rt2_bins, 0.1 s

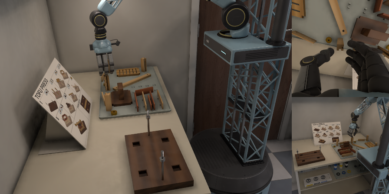R 763 -90 139, 0 0 -100, -15 99 0, 38, tips 0 -32 176, 30 29 178, 0 29 178, -30 29 178. Camera 752 1290 687, -13 -87 -48, -98 18 -4

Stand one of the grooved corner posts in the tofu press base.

0 128 128 126 128 128 128 191 128 128 128 128 128 128 128 128 128 128 128 128
